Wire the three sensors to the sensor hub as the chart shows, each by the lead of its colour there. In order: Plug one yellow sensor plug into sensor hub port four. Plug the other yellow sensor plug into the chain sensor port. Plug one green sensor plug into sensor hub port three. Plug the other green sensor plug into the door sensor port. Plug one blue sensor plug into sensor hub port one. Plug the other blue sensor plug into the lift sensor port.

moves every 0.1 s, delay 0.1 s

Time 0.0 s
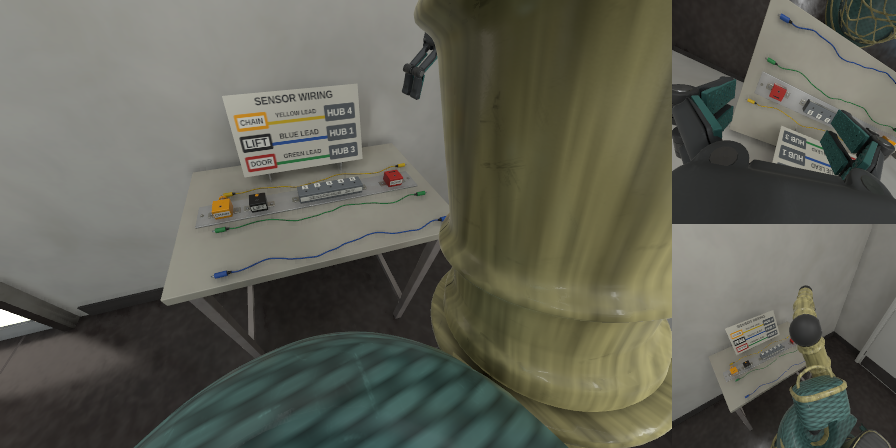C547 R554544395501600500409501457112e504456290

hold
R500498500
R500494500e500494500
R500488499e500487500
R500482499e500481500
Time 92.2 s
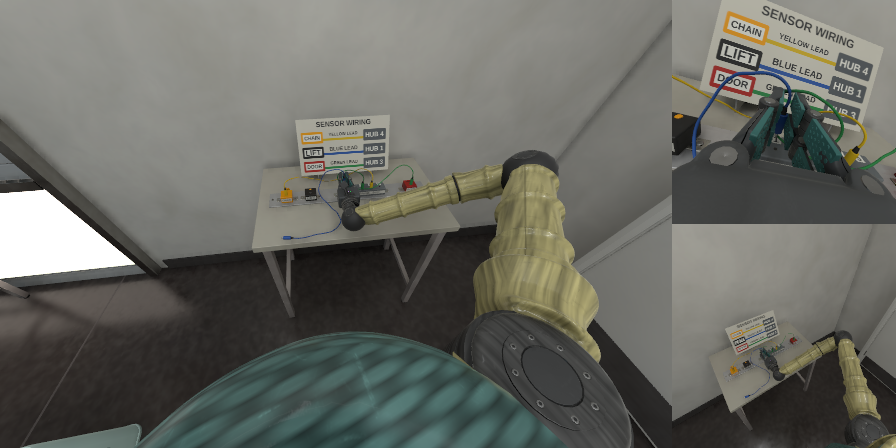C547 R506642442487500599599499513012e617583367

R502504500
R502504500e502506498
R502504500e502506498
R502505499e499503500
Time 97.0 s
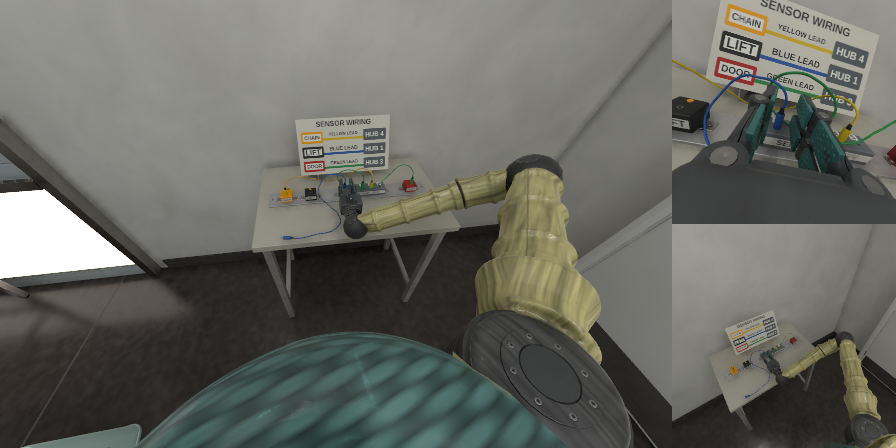C547 R507642432489507599599505511027e620583364

R491472487485504508527
R489471489484505508500
R487472488484505507500
R482477485484506507500
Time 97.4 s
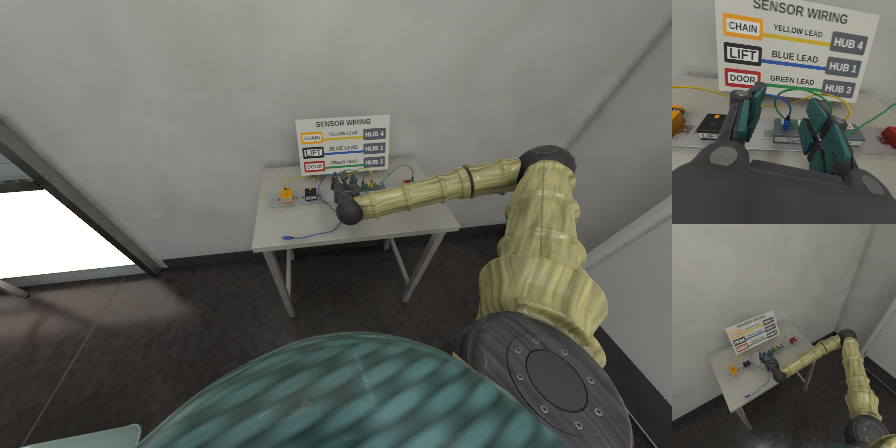C547 R503630427494528596598517501054e621576364

R478482482484506507500
R476487480485507506500
R475491479485507506500
R474495479484508506500
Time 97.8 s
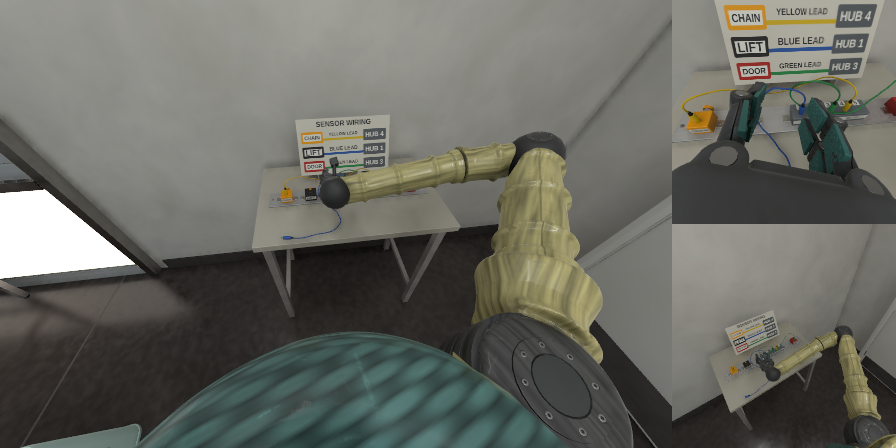C547 R493624418499549587596526486054e612571370

R474497479484508505500e470497516
R473500478485509505500
R474502478485509505500
R474503478486510505500
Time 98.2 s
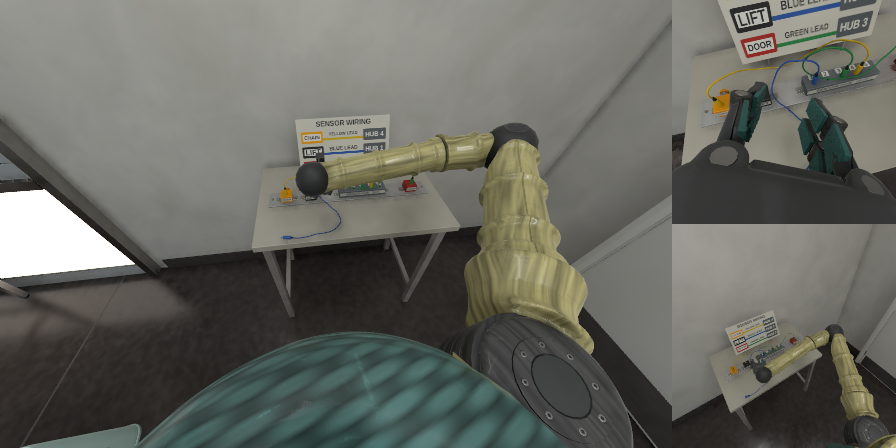C547 R482624409505568573590528468054e599570377

R474504478486510505500
R474506479486510505500
R474508479486511505500
R475511479486511505500e471513510
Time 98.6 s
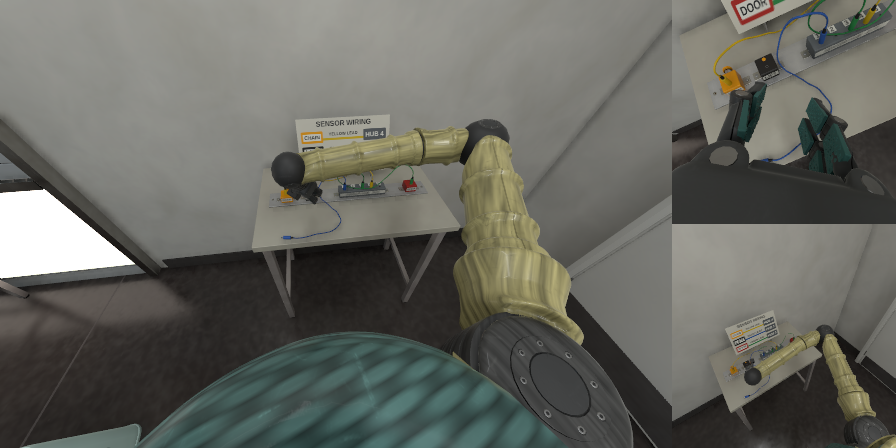C547 R471627399509582556581526448054e585571382

R476513480486511505500
R478517481487512505500
R480520482488512505500
R482522485488511506500
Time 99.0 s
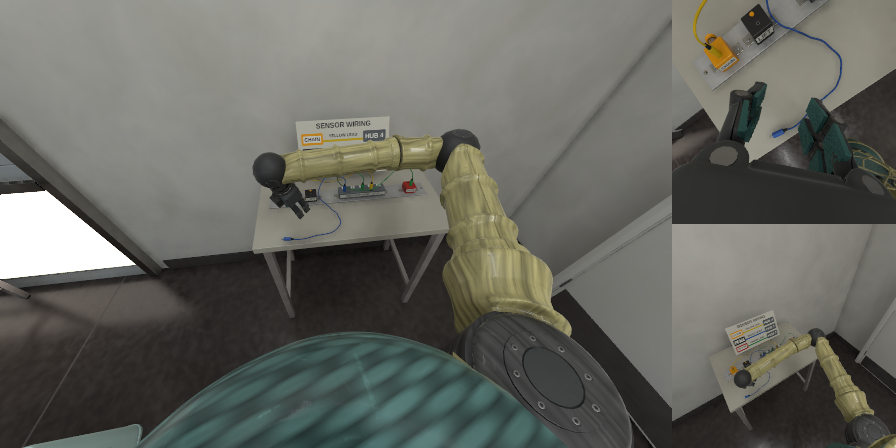C547 R461636391511592537569519430054e575580385

R485527487488512506500
R489530490488512506500
R492531493488512506500e501527498
R495529495488512506500
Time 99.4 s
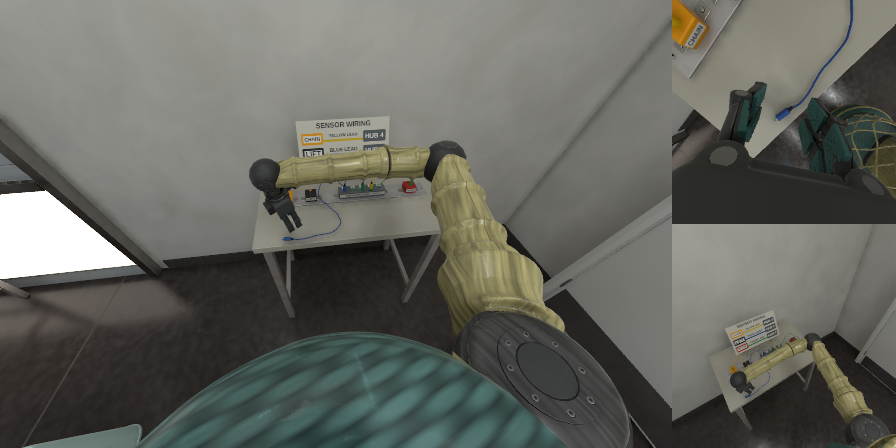C547 R456647386508598517553511416054e572589385

R497525496489512507500
R498516498490511506500
R499511498492510505500
R499505499496506503500
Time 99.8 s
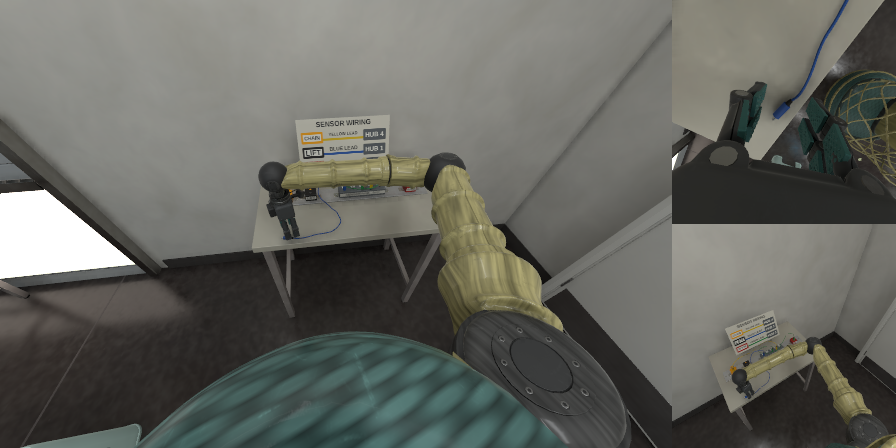C547 R455655385501600501537501407054e575595383

hold
hold
hold
hold
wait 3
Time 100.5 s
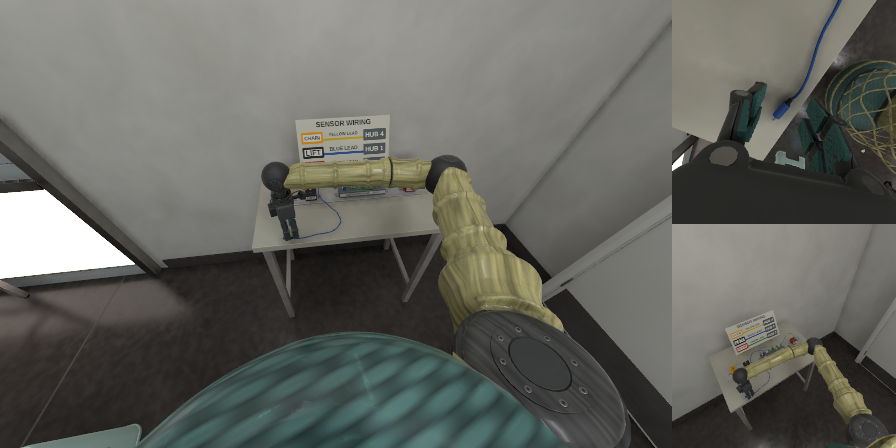C547 R455655385500600501536500407054e576596383

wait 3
R500506499499499500495
R499513499
R499516499
R499515499
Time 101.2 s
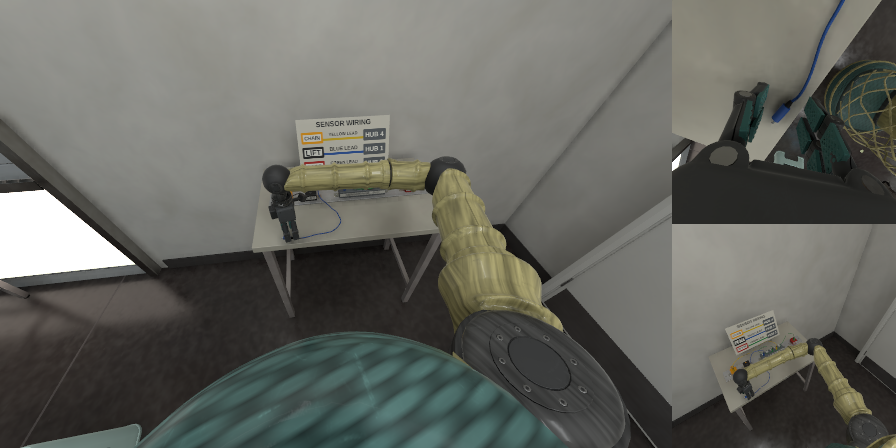C547 R455660385500600500536499407049e576597383

R500511499
R500507499
R500503500
hold
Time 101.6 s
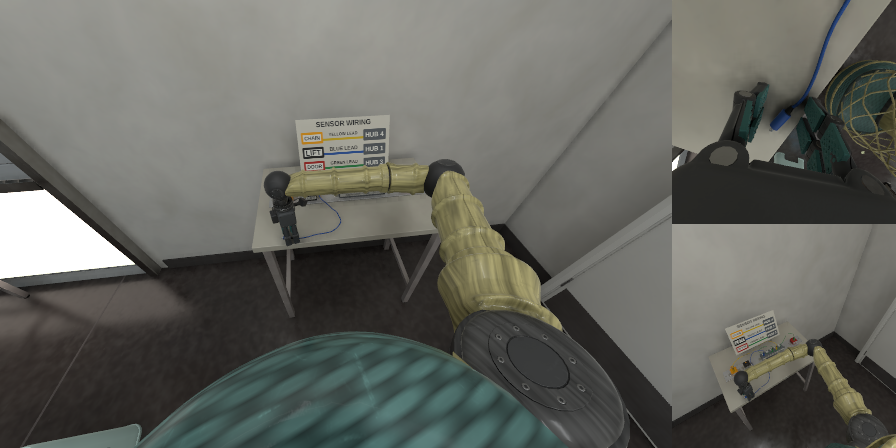C547 R455664384500600500537499407049e575599383

R500500500501500500460
R500499500501500500460
R499499500500500500460
R499500499500500500464
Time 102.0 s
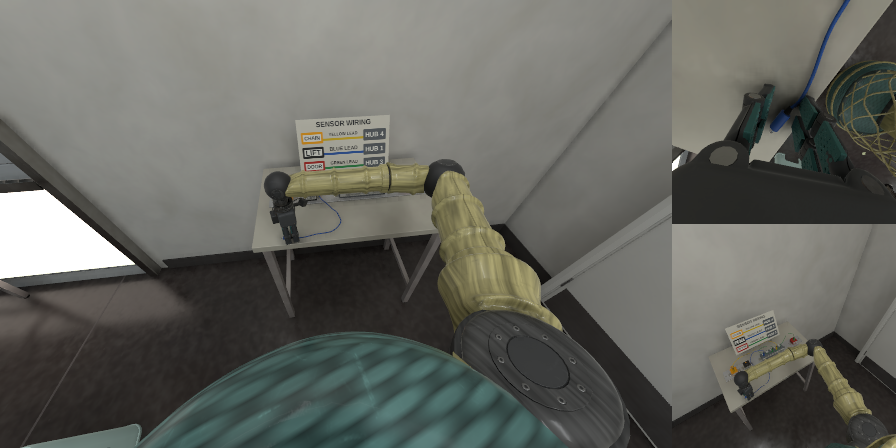C547 R455664385500600500536500407013e575599383

hold
hold
R500500500
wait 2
R500496500e502504499
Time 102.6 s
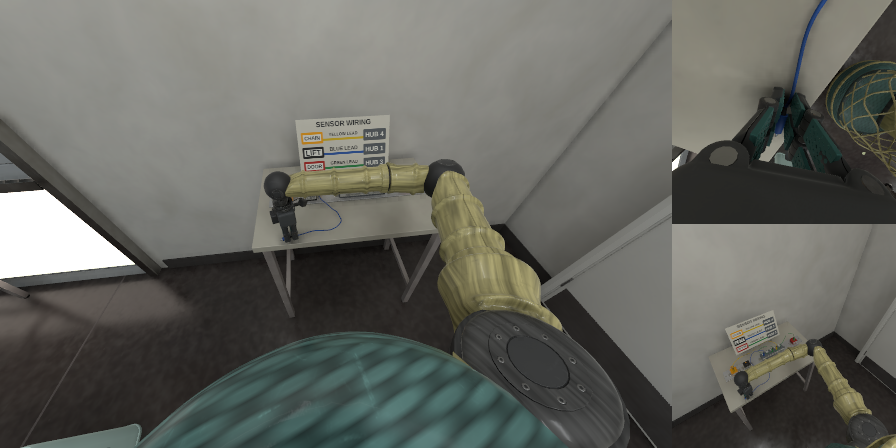C547 R455664385500600500537500407012e576599383

R500492500500499500500
R500485503503495498500
R500477507508492496500
R500473511511489494500
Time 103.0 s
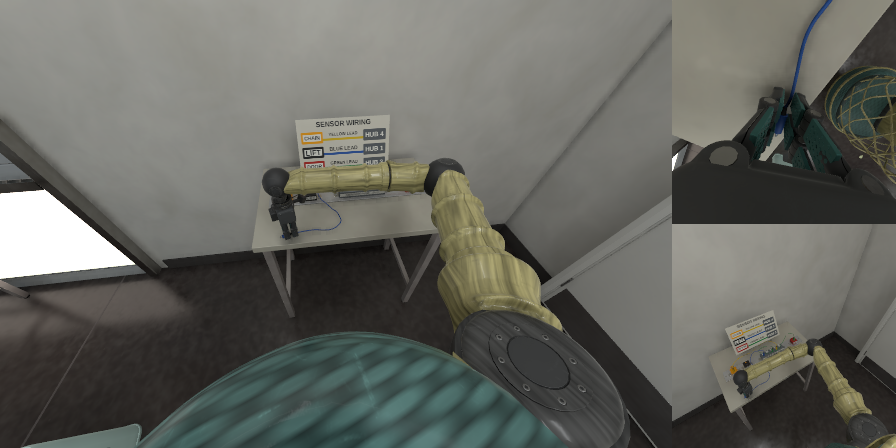C547 R455657386503600506543504410012e574596383

R501474513512487493500
R502475515512487493500
R502475515512487494500
R503476516513487494500
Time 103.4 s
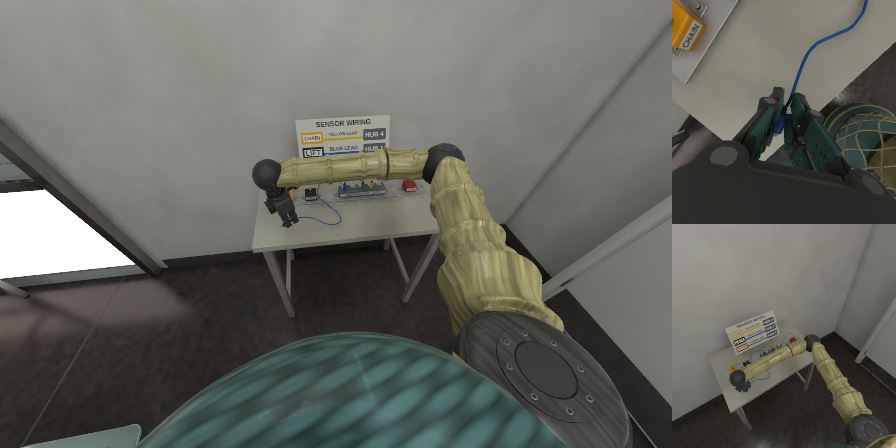C547 R456646393509596525561515422012e571586385

R504478517514487494500
R506482519514487494500
R508486520514488494500e506490499
R509490520514488494500e509491499
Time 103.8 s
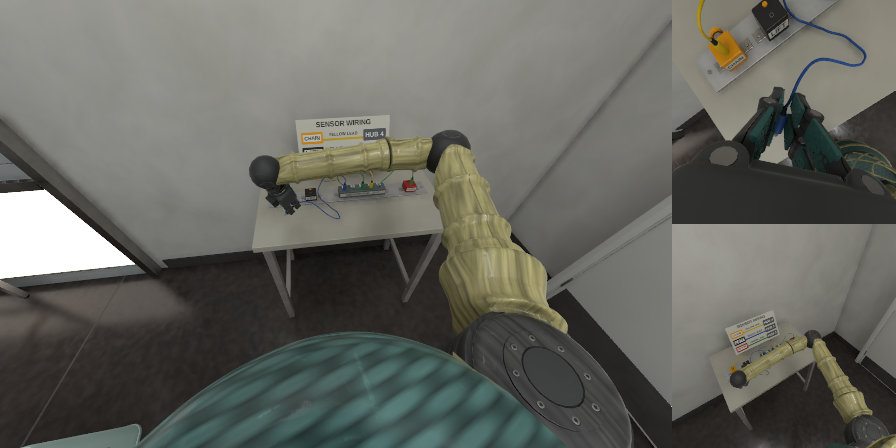C547 R458638401510588546576523439012e573578386

R510494519514488495500e510491498
R511496519515488495500e513494497
R511499518515489495500
R511503516515490495500
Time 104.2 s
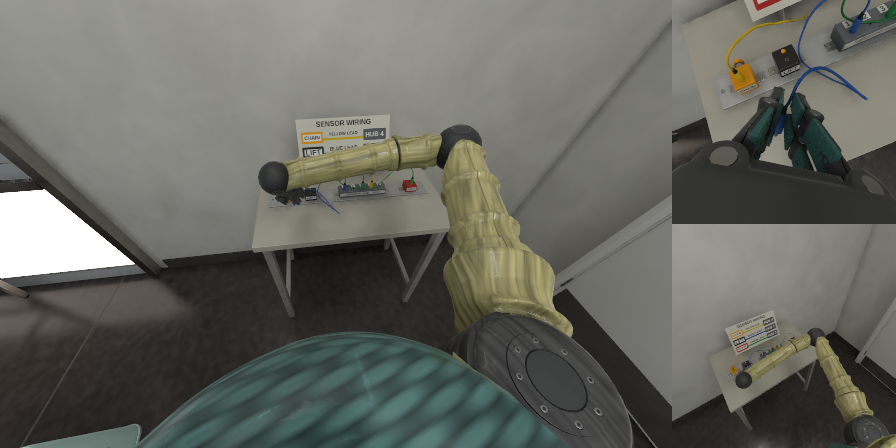C547 R463636410507575566587527459012e578575384

R511503516516490494500
R511503516516490494500
R510504516516490495500
R509504517516491494500
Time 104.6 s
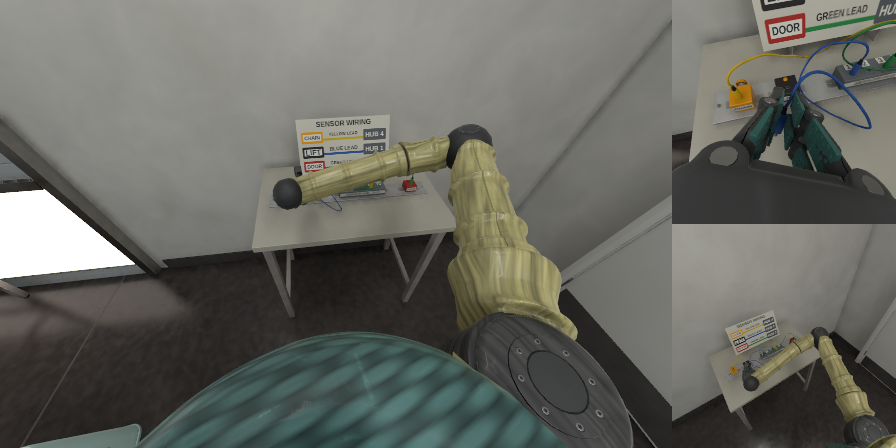C547 R468638417501557582594527480012e583575383

R508504517517492494500
R506504517517493494500
R504504517517493493500
R502504518517493493500
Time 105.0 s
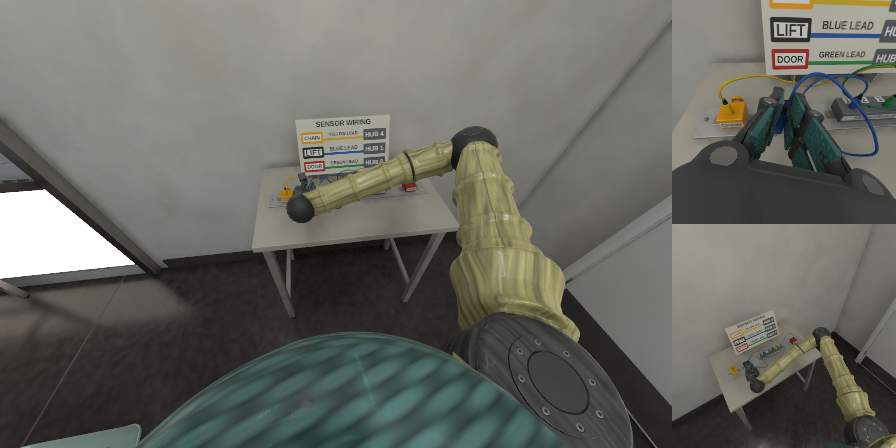C547 R471639425496535594598520497012e585575382

R500504519517494493500
R498504518516495492500
R496503517516495492500
R496502515514496493500
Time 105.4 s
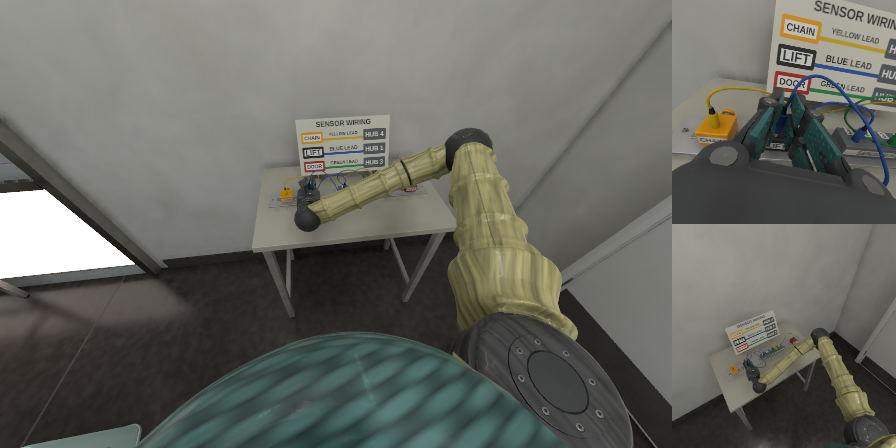C547 R470641433490511599599508509012e582577383

R496502512510497495500
R497501508507498496500
R498500504504499497500
R499500502502500499500
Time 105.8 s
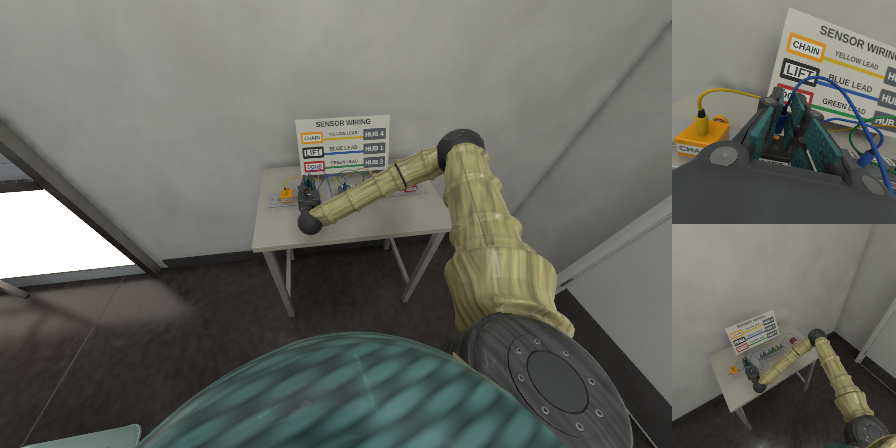C547 R469642437487501599599500513012e579577384

hold
R500500499
hold
hold
hold
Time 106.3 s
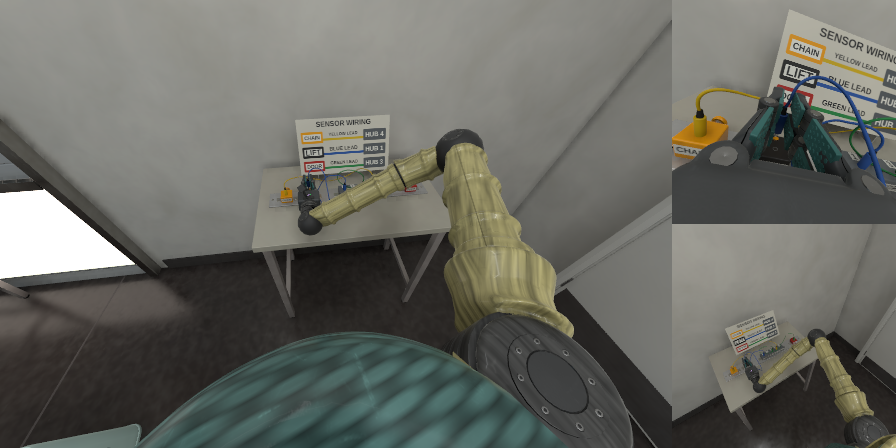C547 R469642437488500599599500512012e579578384

hold
R500501500
R501502500
R501504500
R502505500
R502505499
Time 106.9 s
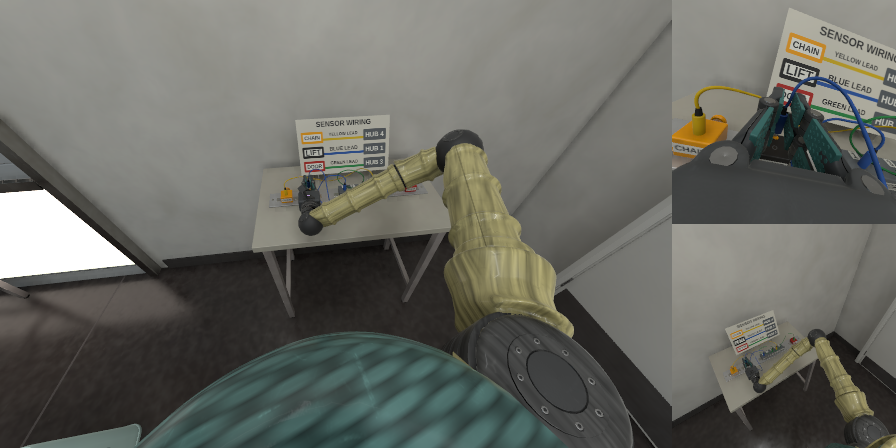C547 R469643437488500599599500512012e579578384

R502504499
R501504499
R501505500
R500505500
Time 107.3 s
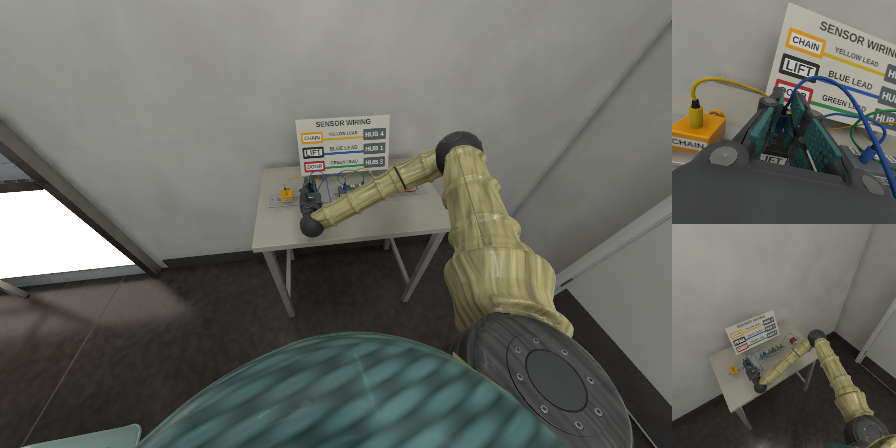C547 R470645437488500599599500512012e579580384

R500505500
R500505500
R500505499
R500505499
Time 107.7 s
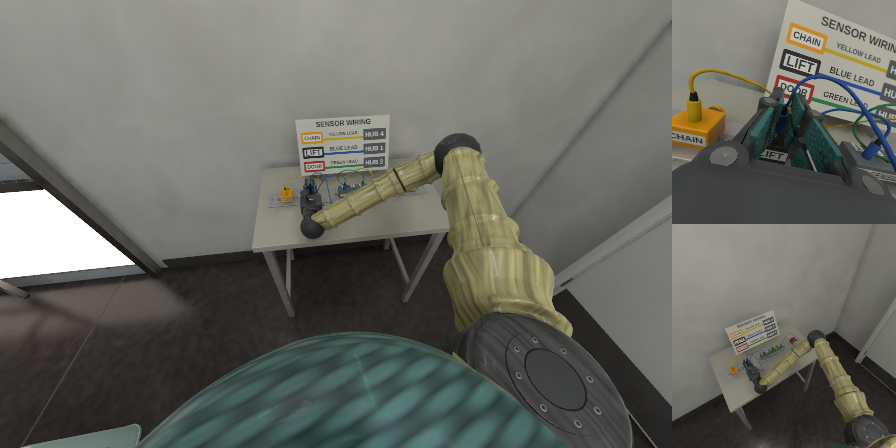C547 R470647437488500599599500512012e578581384

R500506500
R500507500
R500508500
R500509500
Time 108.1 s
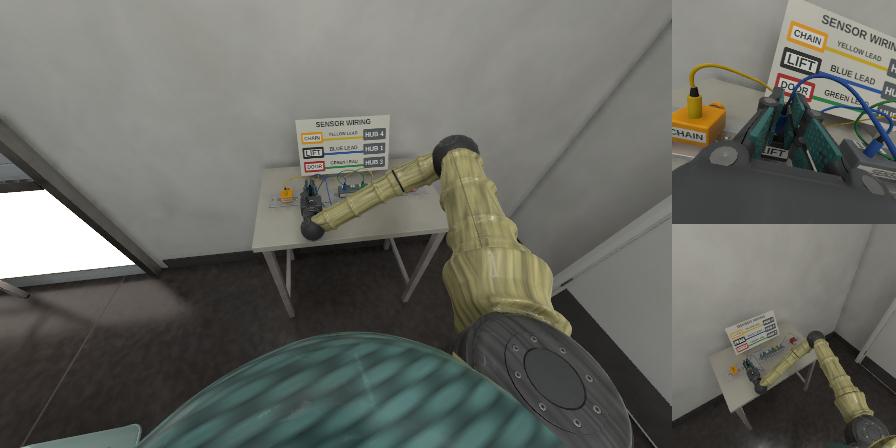C547 R470649437488499599599500512012e577582385

R500510500
R500509500
hold
hold
